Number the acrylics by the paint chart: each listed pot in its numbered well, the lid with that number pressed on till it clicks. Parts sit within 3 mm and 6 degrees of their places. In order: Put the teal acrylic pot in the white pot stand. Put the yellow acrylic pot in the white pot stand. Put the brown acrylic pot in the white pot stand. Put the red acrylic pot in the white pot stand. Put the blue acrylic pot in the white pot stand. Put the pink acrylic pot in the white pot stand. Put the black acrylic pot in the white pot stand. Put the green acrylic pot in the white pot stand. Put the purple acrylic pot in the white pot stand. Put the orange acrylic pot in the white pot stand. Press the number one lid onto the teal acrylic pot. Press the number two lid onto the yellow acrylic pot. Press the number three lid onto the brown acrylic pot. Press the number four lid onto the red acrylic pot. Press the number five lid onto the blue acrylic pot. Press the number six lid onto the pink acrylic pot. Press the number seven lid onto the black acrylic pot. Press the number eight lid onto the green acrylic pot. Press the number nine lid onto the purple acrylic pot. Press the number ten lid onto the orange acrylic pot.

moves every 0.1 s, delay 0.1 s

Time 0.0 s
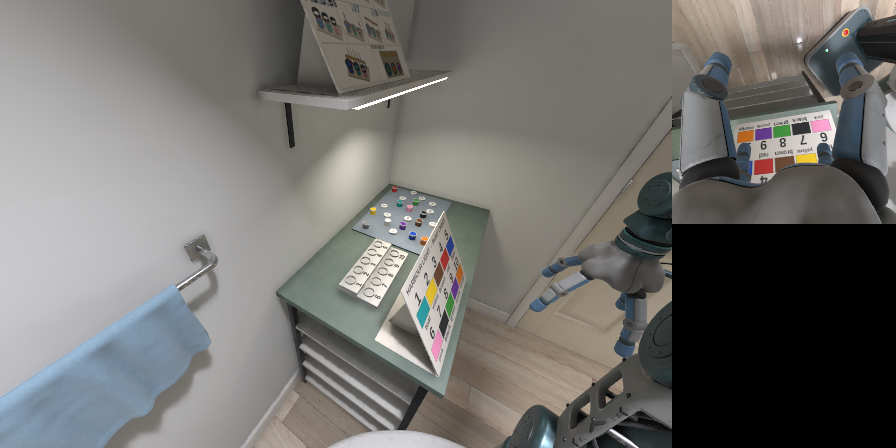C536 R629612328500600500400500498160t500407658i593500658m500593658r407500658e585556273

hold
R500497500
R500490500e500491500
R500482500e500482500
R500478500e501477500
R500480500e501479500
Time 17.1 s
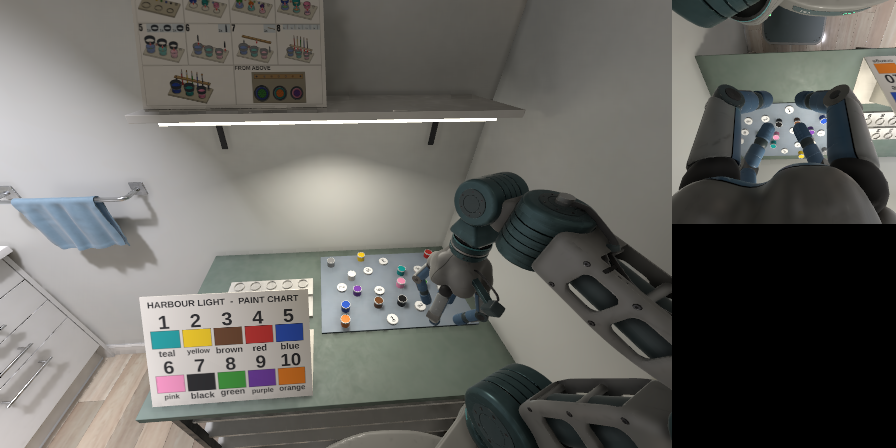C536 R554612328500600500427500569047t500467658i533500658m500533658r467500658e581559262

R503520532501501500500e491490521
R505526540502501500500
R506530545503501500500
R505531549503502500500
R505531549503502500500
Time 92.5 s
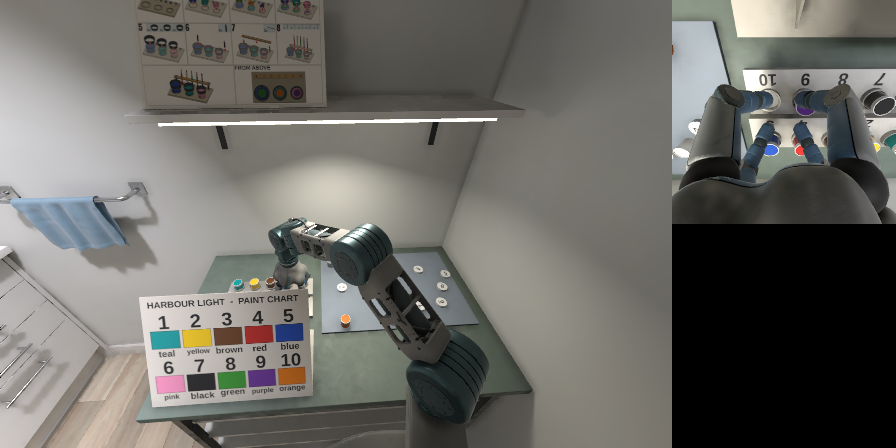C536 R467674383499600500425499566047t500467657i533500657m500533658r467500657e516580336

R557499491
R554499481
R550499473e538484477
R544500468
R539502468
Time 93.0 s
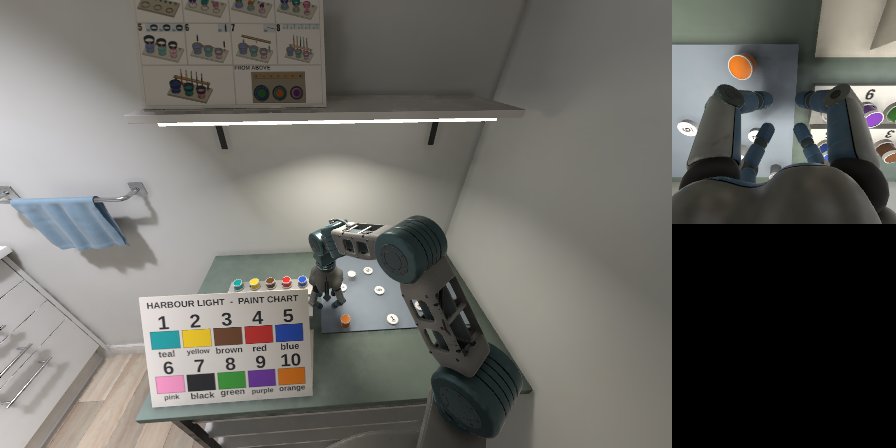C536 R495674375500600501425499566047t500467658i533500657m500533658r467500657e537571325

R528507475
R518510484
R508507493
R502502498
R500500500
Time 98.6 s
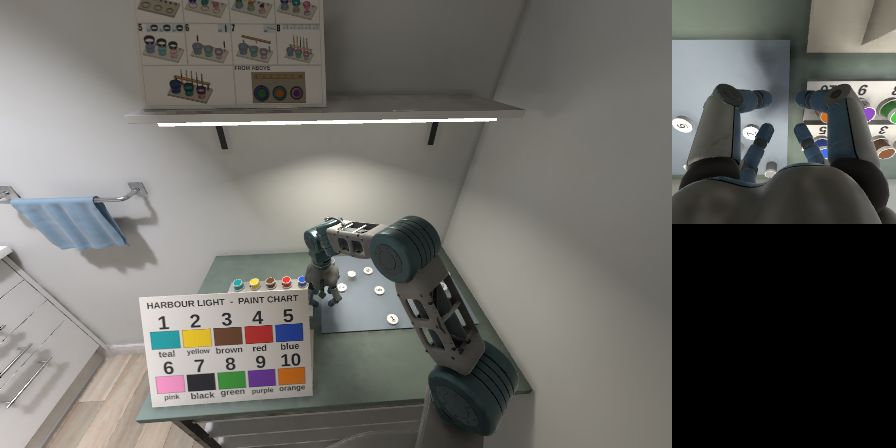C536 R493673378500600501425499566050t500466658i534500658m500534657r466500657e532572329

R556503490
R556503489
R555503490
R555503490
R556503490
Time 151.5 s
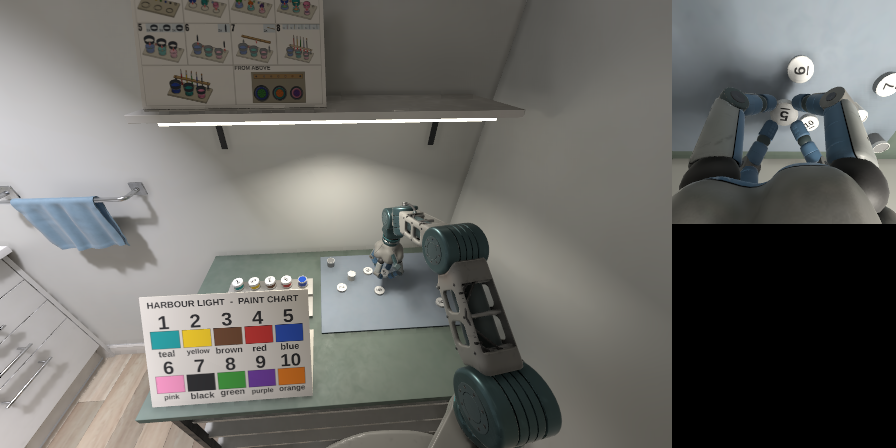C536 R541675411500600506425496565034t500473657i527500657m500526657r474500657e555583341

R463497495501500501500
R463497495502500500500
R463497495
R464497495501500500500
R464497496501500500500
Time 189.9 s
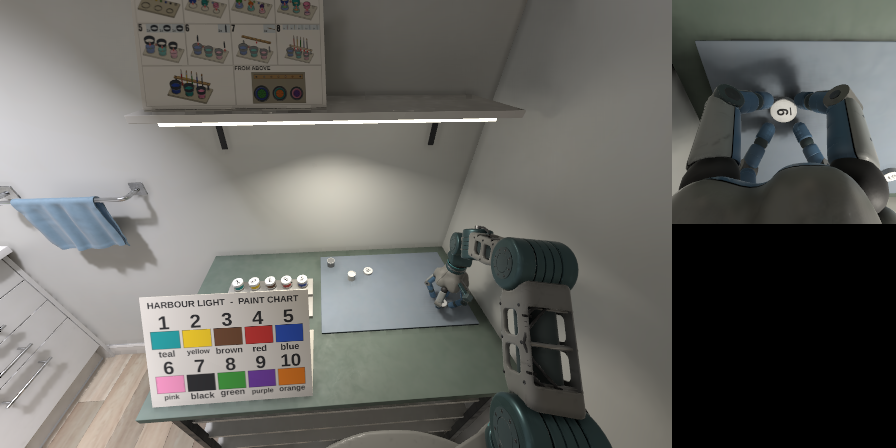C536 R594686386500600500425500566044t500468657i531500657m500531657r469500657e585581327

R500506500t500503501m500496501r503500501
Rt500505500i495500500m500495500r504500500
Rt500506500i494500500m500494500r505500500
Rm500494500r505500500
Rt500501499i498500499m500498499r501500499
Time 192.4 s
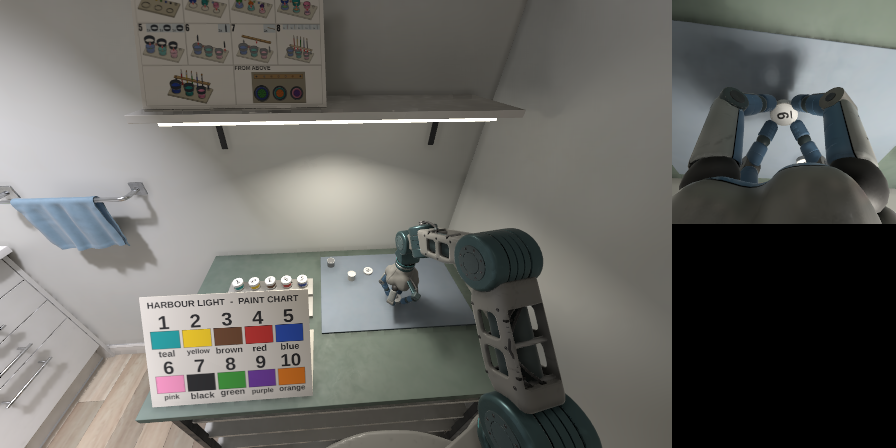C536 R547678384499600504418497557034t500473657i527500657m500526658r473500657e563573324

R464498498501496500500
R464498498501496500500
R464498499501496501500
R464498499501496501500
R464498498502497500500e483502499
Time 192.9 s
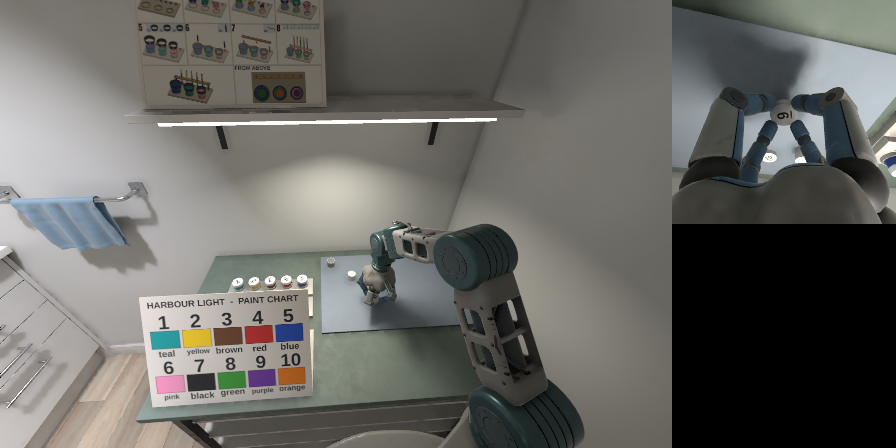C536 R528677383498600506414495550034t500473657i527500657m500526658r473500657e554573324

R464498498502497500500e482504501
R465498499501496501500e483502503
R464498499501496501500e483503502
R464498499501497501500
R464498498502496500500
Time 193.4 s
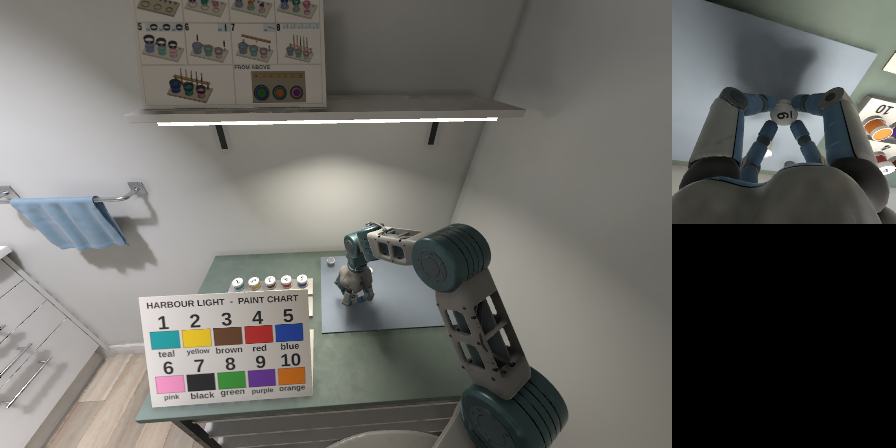C536 R509676383497600508411493545034t500473657i527500657m500526658r473500657e545574325

R464498499502496500500
R464498499501497500500
R464498499501497501500
R464498499501497501500
R464498498501497501500
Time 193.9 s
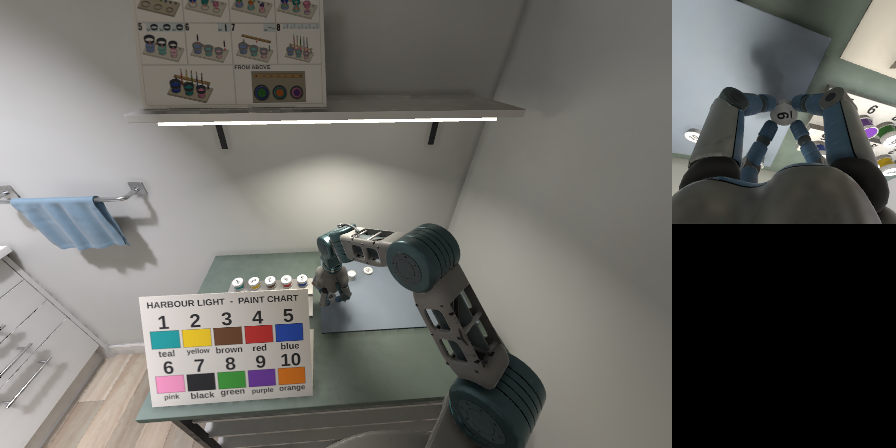C536 R489675382496599510408492539034t500473657i527500657m500526658r473500657e534576327

R464498498501497500500
R464498499502497500500
R464498499
R465498498501498501500
R464498498e479512503
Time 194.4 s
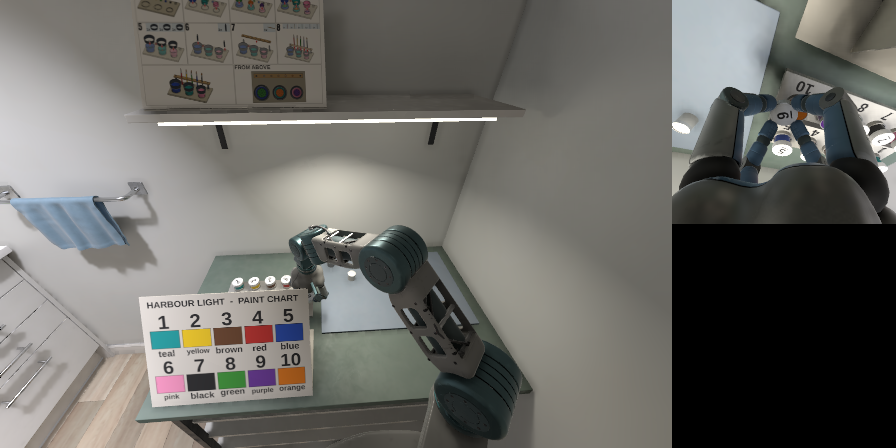C536 R470674381495599512407491535034t500473657i527500657m500526658r473500657e522579329

R465499499e477511504
R469499499501499500500e476508504
R473500499e479507503
R480501500e484507503
R486503500i496499499m500494497r505499498e490508502
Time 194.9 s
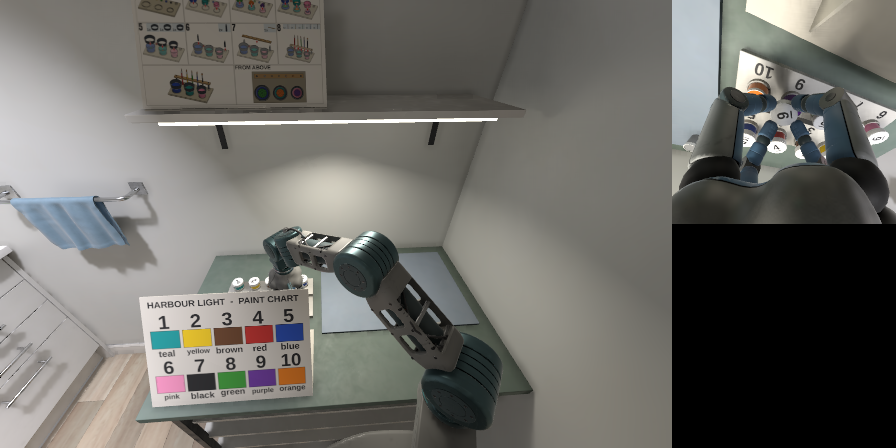C536 R455674381495599512406491534034t500473657i527500657m500526658r473500657e511584331

R493503500e495505501
hold
hold
hold
hold
hold
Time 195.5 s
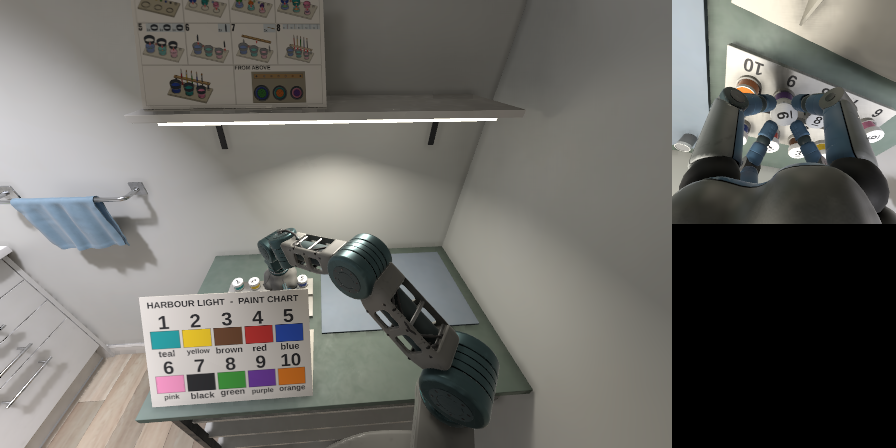C536 R453674381494599512406491533034t500473657i527500657m500526657r474500657e510585331

R500504500t500505499i491499497m500491497r508499497
R500508500t500508497i488499495m500488495r512499495
R499507502i488499495m500487495r512499495
R498504504i489499496r512499495
R498503503i489499496r511499496
R499505500i489499496r511499496
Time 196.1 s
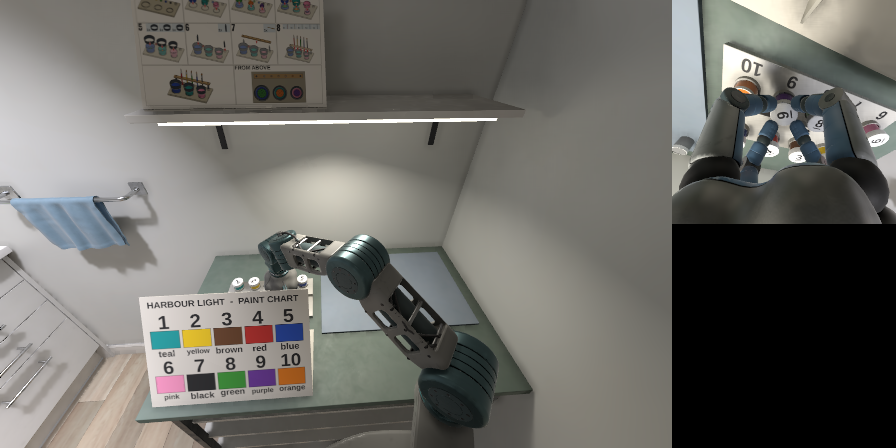C536 R453677382495599512406491534032t500474657i526500657m500525657r475500657e508586332

R500509498i489499496r511499496
R501514498t500503499i495498498m500501500r501500500
R501519498t500504499i494498497m500499500r502500499
R501523499498500499500i492500497m500496499r504500499
R501524499t500505498i491500496m500495499r505500499
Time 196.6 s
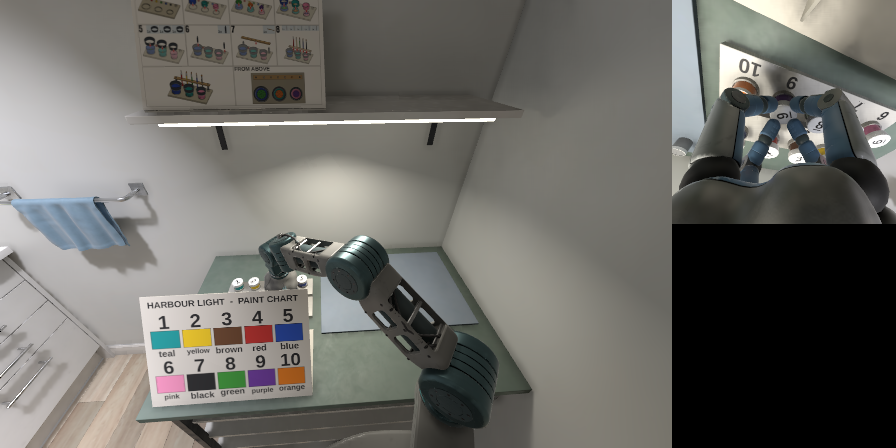C536 R452678382493599514407489534025t500475656i524500656m500520654r479500654e508587333

Rt500506498i490500496m500494499r506500499
hold
hold
R501512499
R501502499t500505498i493500497m500496499r505500499
R501500499t500501499i498500499m500499499r502500499
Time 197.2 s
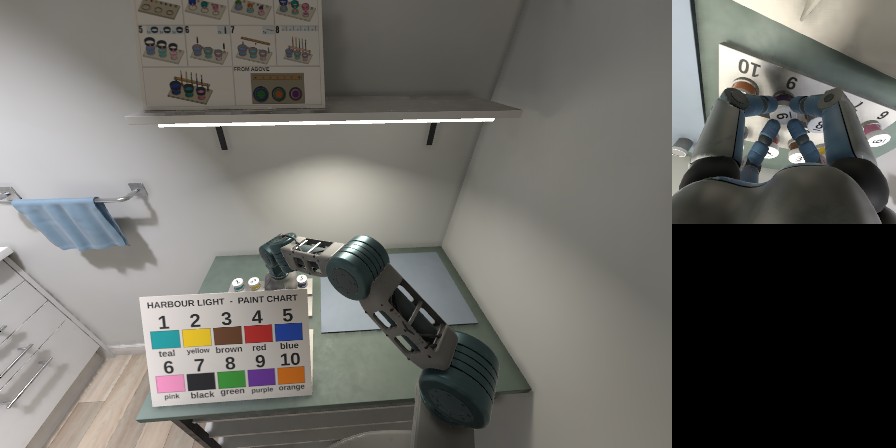C536 R452678382493599513407489534025t500476656i524500656m500519654r479500655e508586332

R501498499t500499500i501500500m500500499r499500499
R501493498t500497500i503500500m500503499r497500499
R502487499t500495500i505500500m500505500r495500500
R513483503t500493501i508500501m500510502r491500502
R526483508500501500500t500493501i508500501m500510503r491500503
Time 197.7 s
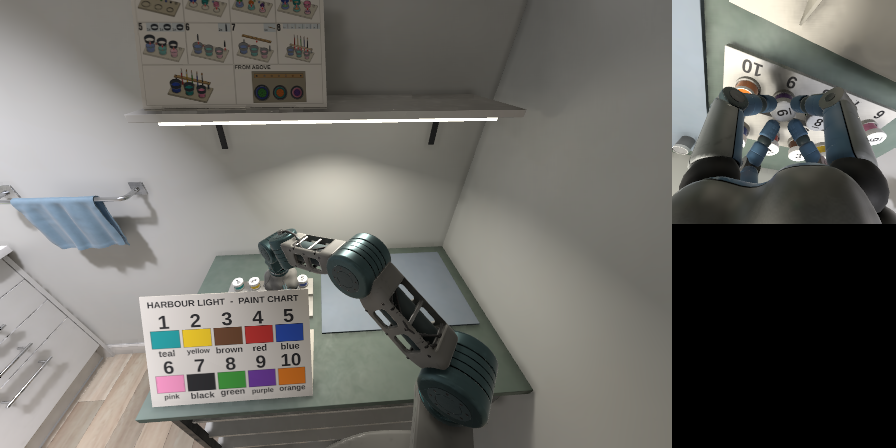C536 R454674381494599512406491534032t500472656i527500656m500523654r476500654e511583331

R540488514499503500500m500509503r492500503
R547495518498505499500m500506502r494500502
R550499521497506499500m500504501
R550501522497507499500i501500500e527500509
R550502523497508499500t500499500e526503510
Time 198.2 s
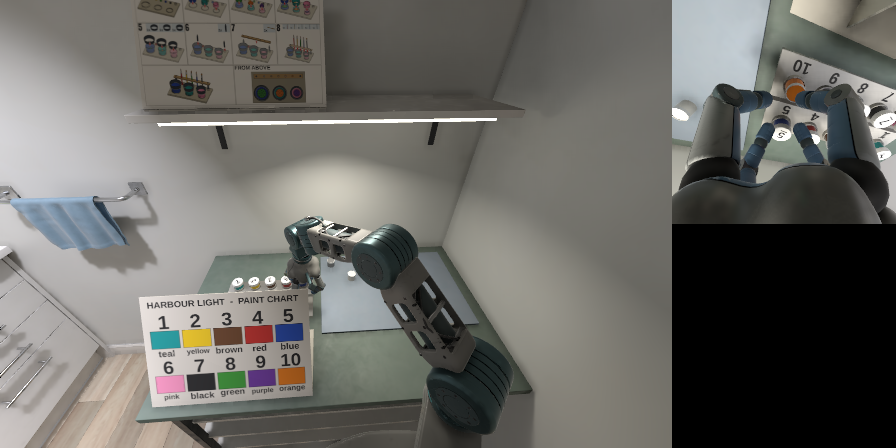C536 R476670390496599509409492541048t500466657i534500657m500533657r467500657e525580334

R550503524497508499500r499500500e524504512
R548504526497508499500e522506514
R547504528497508499500
R547505529497508499500
R546506530498508499500
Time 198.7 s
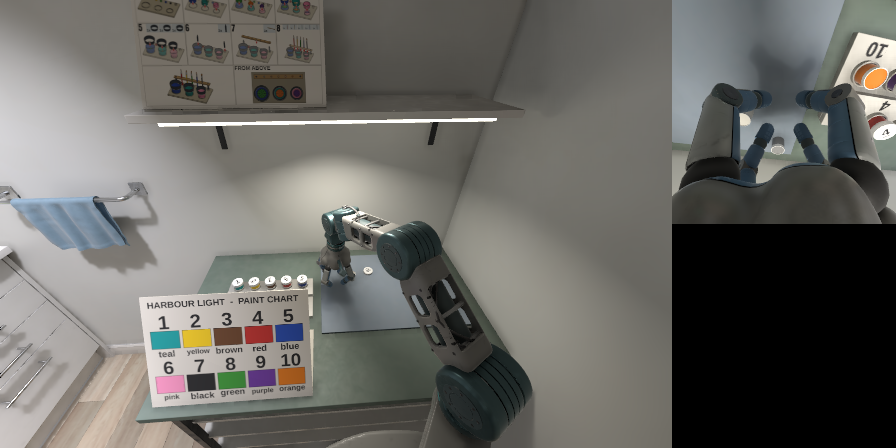C536 R502672403499600504416496554050t500465657i534500657m500534657r466500657e537584342

R545506531498508499500
R543506531498507499500
R541509531498506500500
R537511528499505500500
R528512521
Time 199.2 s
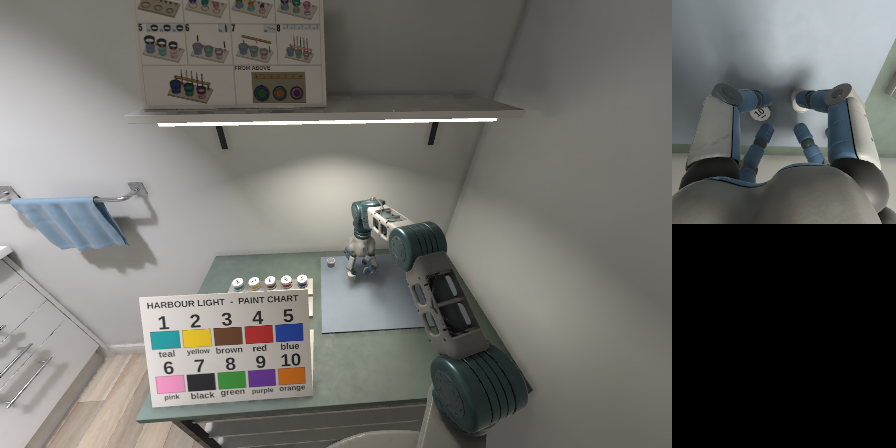C536 R525676420499600500424500565050t500465657i534500657m500534657r466500657e544593353

R516512512
R506508506
hold
R500500500
hold
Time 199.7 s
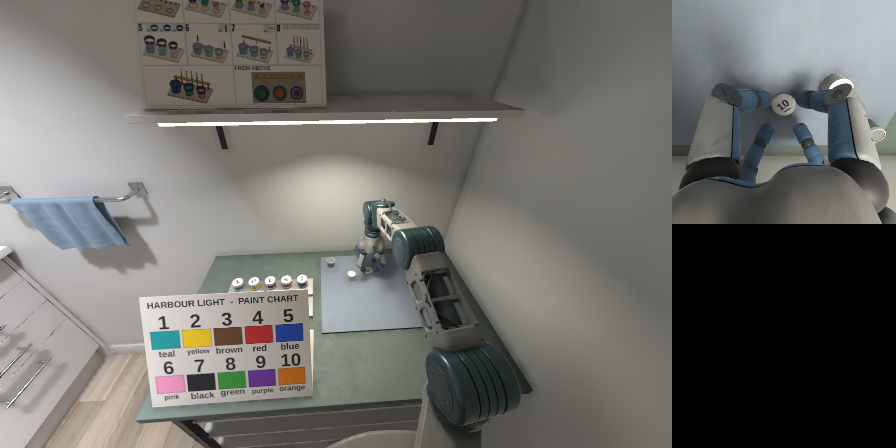C536 R531680424500600500424500566050t500465657i534500657m500534657r466500657e546596356

R501501500
R500510500t500502500i496500499m500496499r505500499
R500519500t500503500i498500500m500498500r502500500e501512502
R500519500i496500499m500496499r505500499
R500513500t500503501i497500501m500497501r503500501
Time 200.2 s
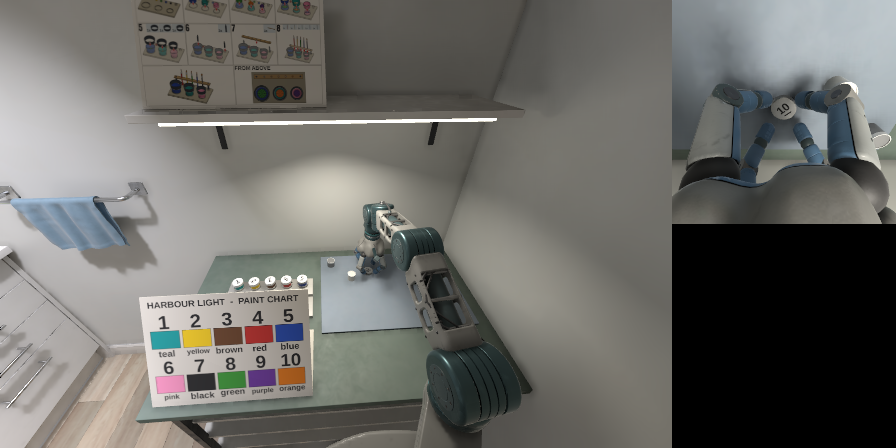C536 R532685424500600500425500566045t500467657i532500657m500532657r468500657e546599357

R499508499t500504501i497500501m500497501r504500501
R500506500t500505501i497500501m500497501r504500501
R499506500t500506500i495500500m500495500r505500500
R499507501500500500500t500506500i495500500m500495500r506500500
Rt500507500i494500500m500494500r506500500
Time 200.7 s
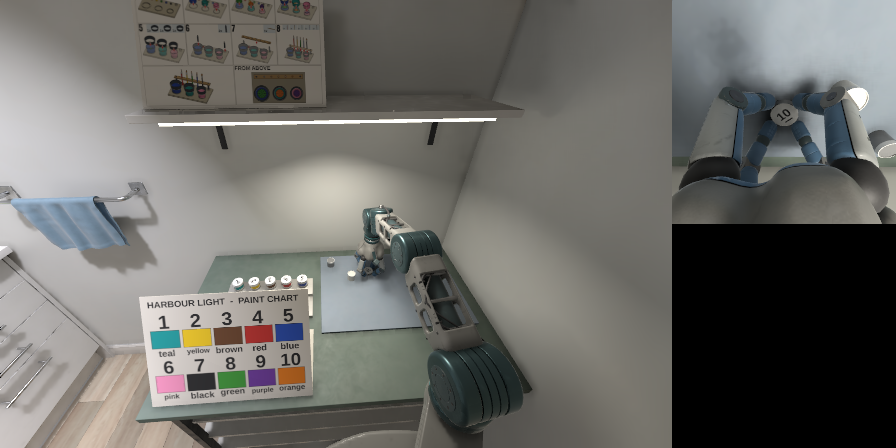C536 R532686425500600500425500566037t500472658i528500658m500527658r473500658e545600357

Rt500502499i498500499m500498499r502500499
Rt500504497i494500497m500495497r506500497
Rt500504497
R499506500m500495498
R499501500t500503499
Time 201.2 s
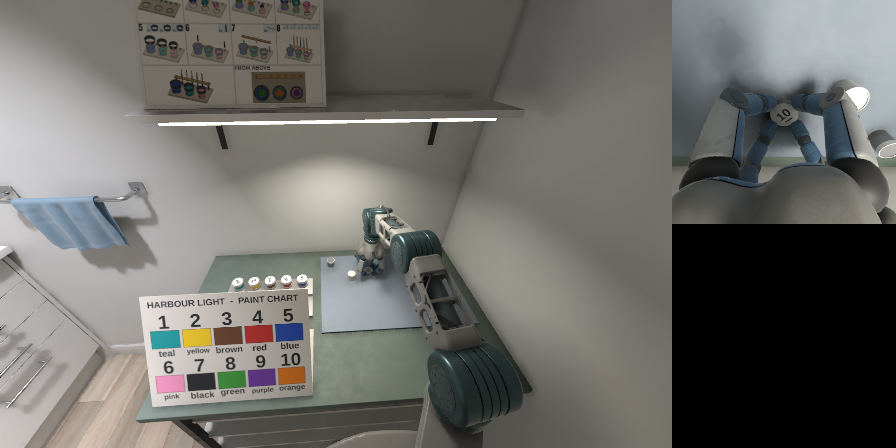C536 R532686425500600500425500566033t500474657i527500657m500526657r474500657e545600357

R498496499
R496488497
R495481493
R490480486500499500500
R484482480501497500500
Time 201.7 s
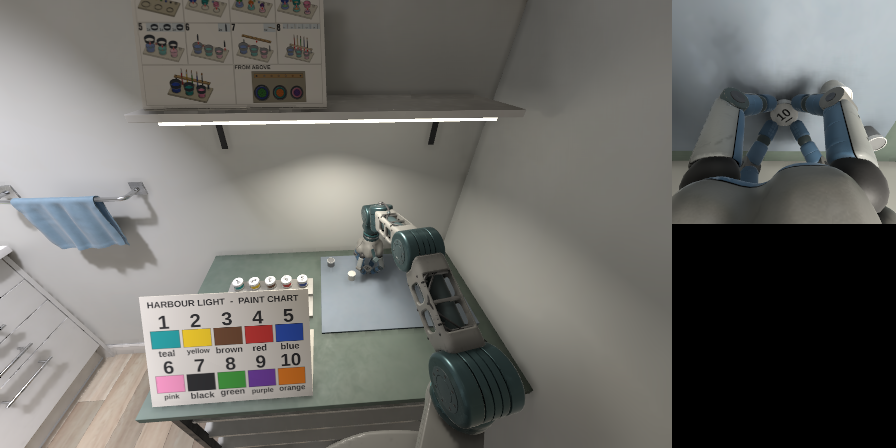C536 R529680421500600500424500565034t500474657i527500657m500526657r474500657e545594354

R479485476501495501500
R477488475501495501500
R475492476501495501500
R473494477502494500500
R471495479502493500500
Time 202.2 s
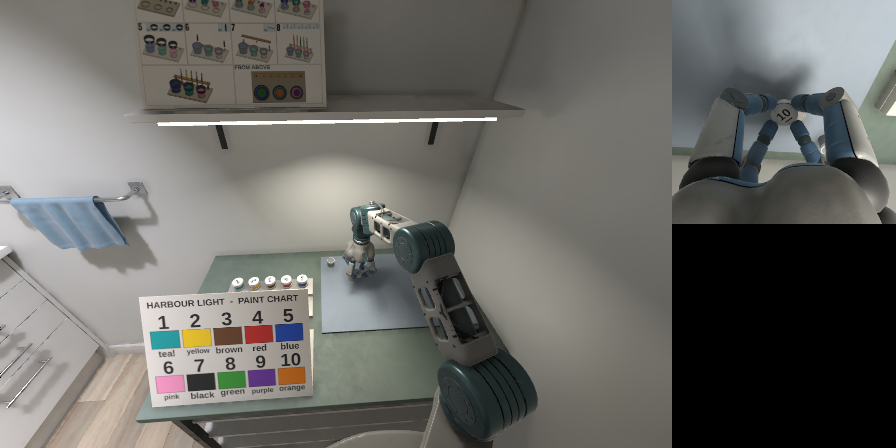C536 R516674409499600504418497558034t500474657i527500657m500526657r474500657e542584343

R470496480502493501500
R470498481501493501500
R470498482502493501500e490498489
R468499482502493501500
R469499483502493501500
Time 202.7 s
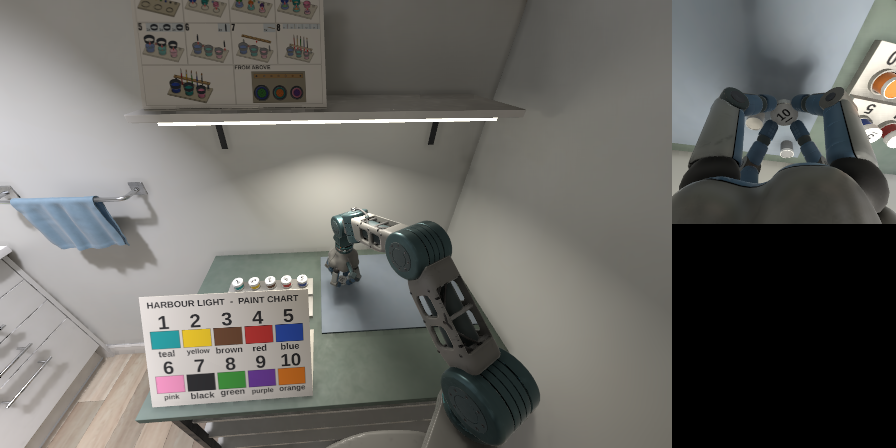C536 R500673399497600508412494546034t500474657i527500657m500526657r474500657e537581336

R469500483502493501500
R468500483502493501500
R468499483502494501500
R468499484502495500500
R469500484501497500500
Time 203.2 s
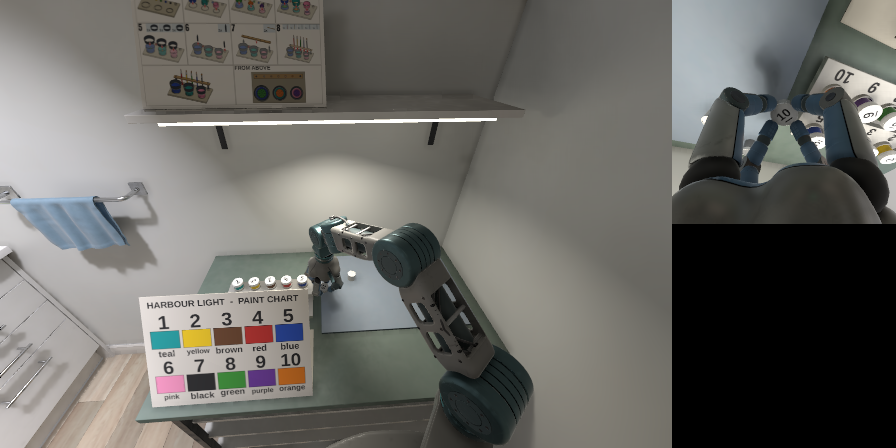C536 R483673390495599511407491536034t500474657i527500657m500526657r474500657e529579332

R469500483501498500500
R472501485
R476501488
R482503491
R488504494i495501499m500494498r505501498
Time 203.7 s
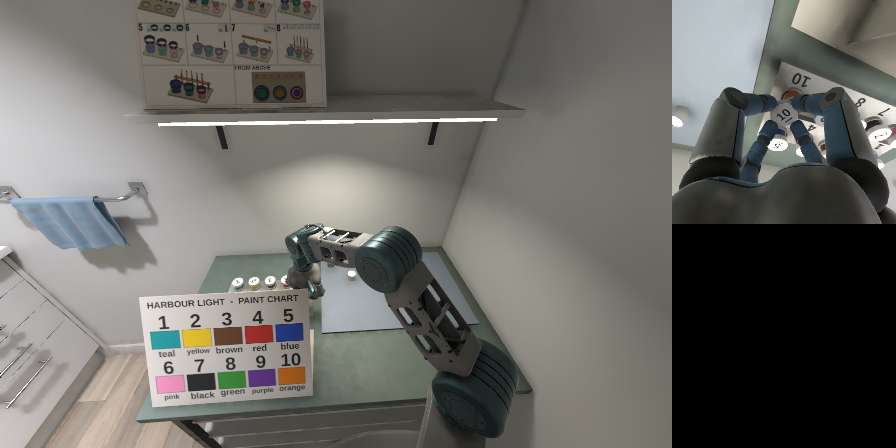C536 R470674383495599512406491534034t500474657i527500657m500526657r474500657e521580330

R494503497
R498501499
hold
hold
R500504500t500505498i490501496m500490496r510501496
R500507501t500508498i487501495m500487495r513501495
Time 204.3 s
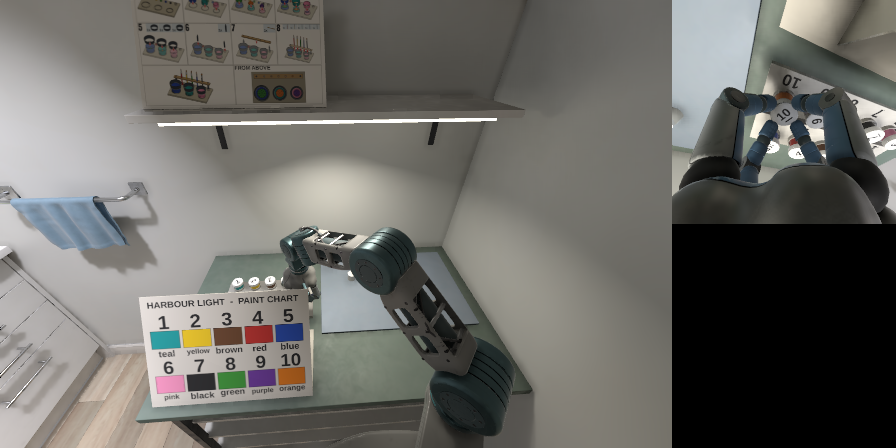C536 R468675382495599512406491534034t500474657i527500658m500526657r474500657e520580330

R499507503t500508497i487501494m500487494r513501494
R498504504i487501495r513501495
R499503503i487501495r513501495
R500505501i493500497m500494497r507500497
R500511499t500500501i499500500m500501501r501500500
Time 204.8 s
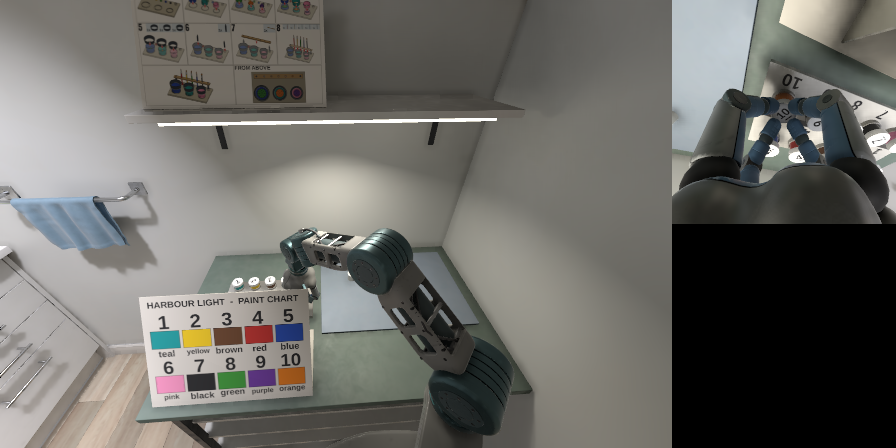C536 R467677383495599512406491534017t500480655i519500654m500515652r484500654e518582331

R501516499t500500501i499500500r499500501e498509502
R501521499t500501500i498500500m500501501r500500501e498511502
R501525500t500502499i497500499m500499500r501500500
R501526500i496500499r502500500
hold
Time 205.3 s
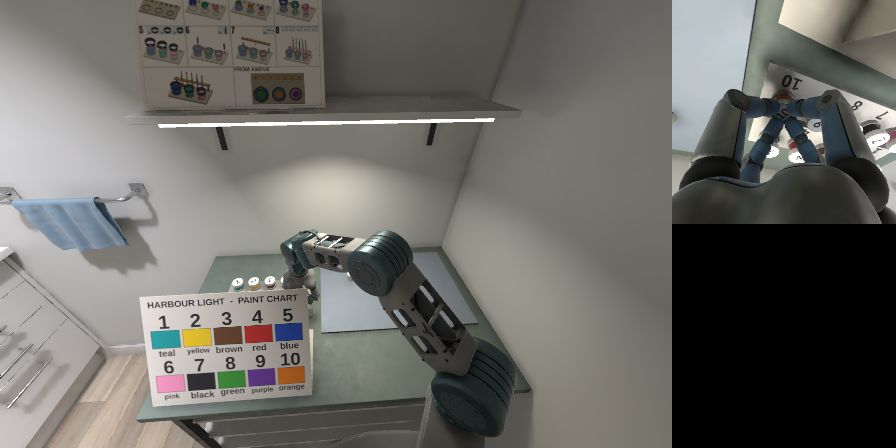C536 R467678384494599513407490534016t500480654i518500653m500515652r486500652e518583332

R498502503500500500500
hold
Rm500499500r501500500
R499504502
R499504502500500500500
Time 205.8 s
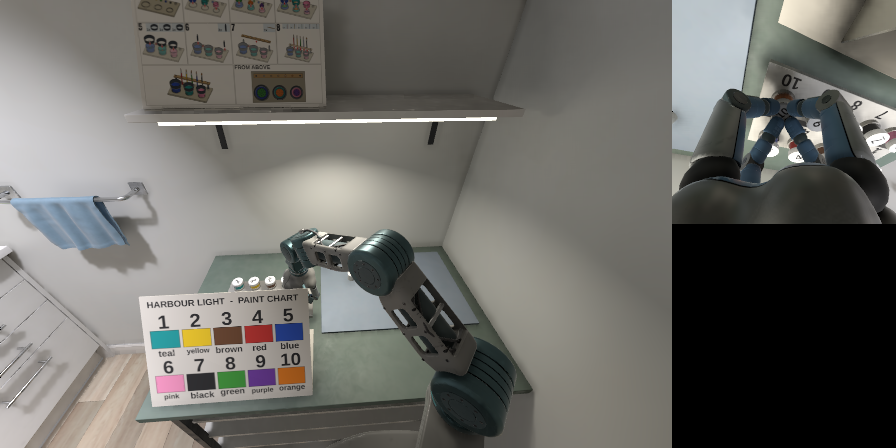C536 R467677383494599513406490534016t500479655i518500654m500514653r487500653e519582331

R499503502
R499502501
R500501501
R500501500
hold
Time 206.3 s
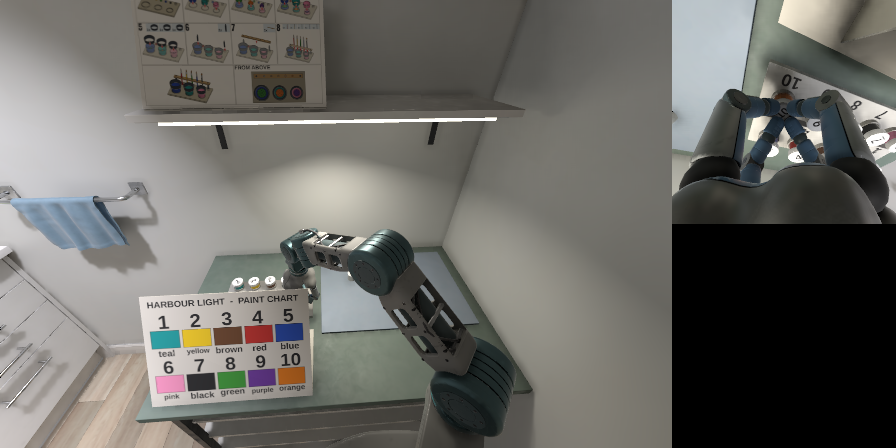C536 R467677383494599513406490534015t500480654i518500654m500514652r487500653e519582330

hold
R500501501t500501500i497500498m500501500r499500500
R500500501t500496502i504500501m500507503r492500503
R500497501t500487503i514500503m500518505r481500505
R501491500t500473503i529500504m500532505r467500505
R500483499t500467502i534500503m500535503r464500503
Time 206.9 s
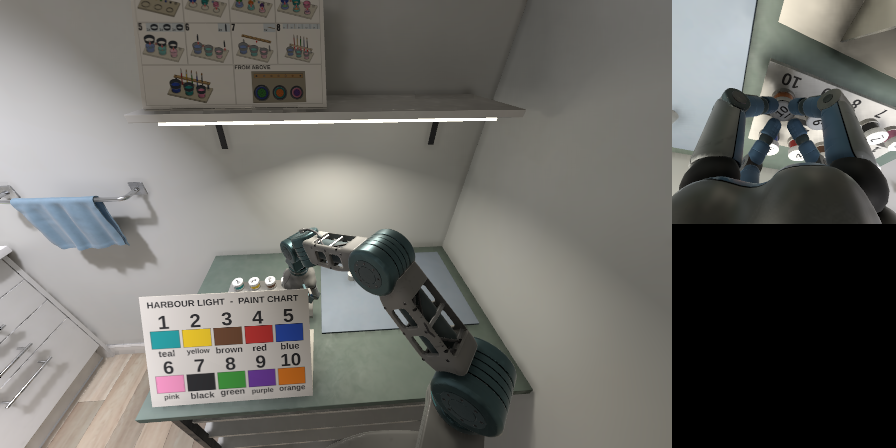C536 R467675382494599513406490534041t500468657i529500657m500529657r472500657e520581330

R498473501500501500500t500476500
R493468506498504500500t500488499
R488466512496510499500
R483470515494515498500
R479474515494517498500
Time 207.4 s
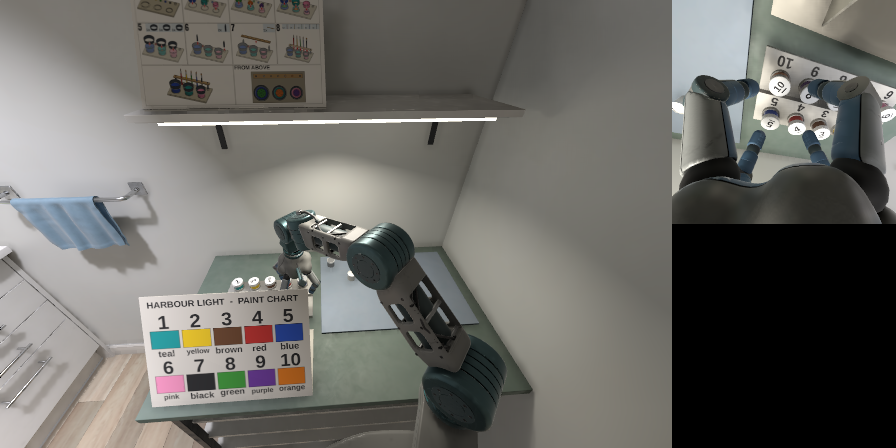C536 R463659386496600508412493546090t500445657i554500658m500554658r446500658e516579332

R475480512494517498500
R469484507495515498500
R467489502496511499500
R472494498498506499500
R482498497
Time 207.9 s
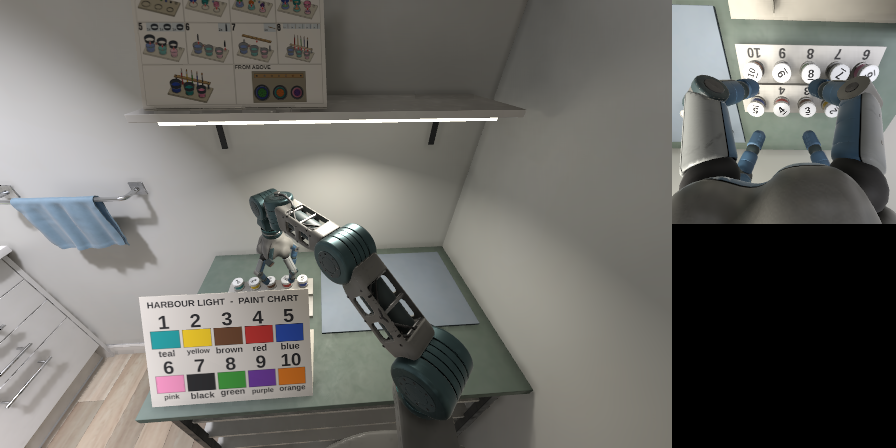C536 R448651389500600500424500566091t500445657i555500658m500554658r445500658e500585339

R491500498
hold
hold
hold
hold
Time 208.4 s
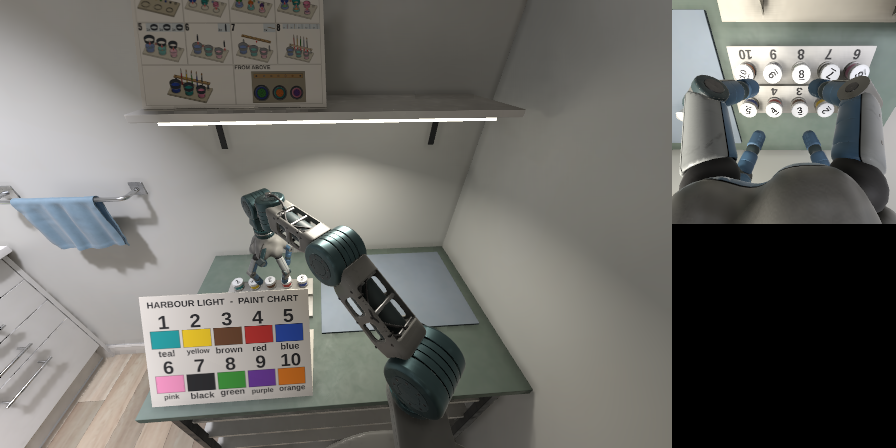C536 R446651389500600501425500566091t500445657i555500658m500554658r445500658e498586339

hold
hold
hold
hold
hold
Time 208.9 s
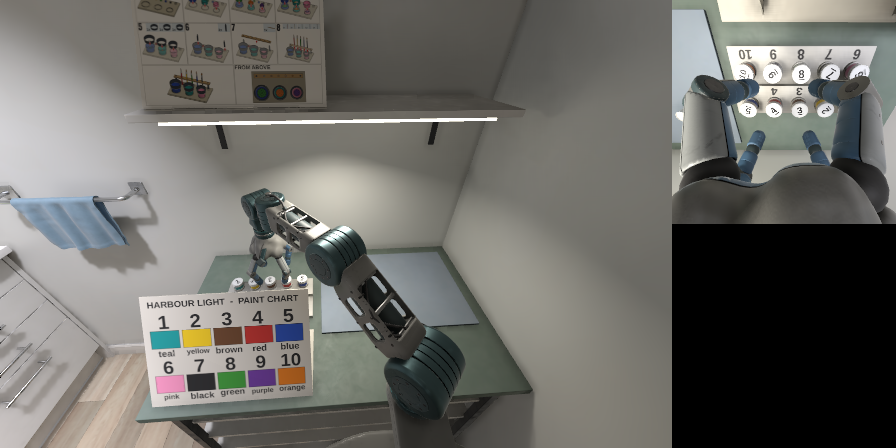C536 R446651389500600501425500566091t500445657i555500658m500554658r445500658e498586339

hold
hold
hold
hold
hold
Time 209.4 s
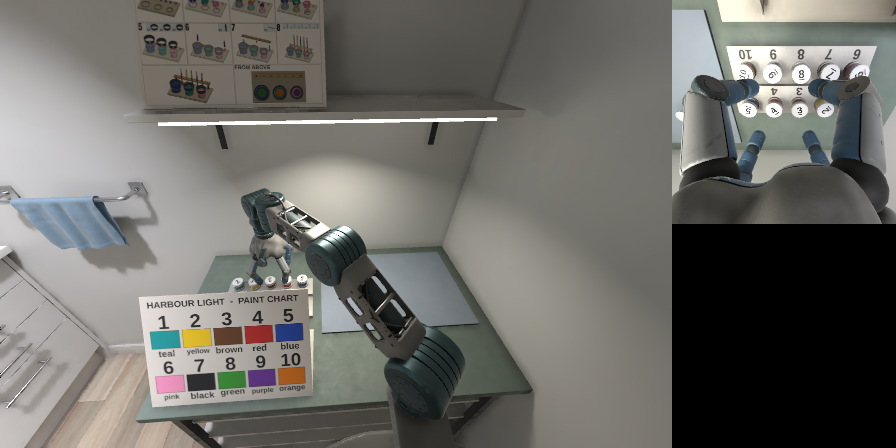C536 R446651389500600501425500566091t500445657i555500658m500554658r445500658e498586339

done
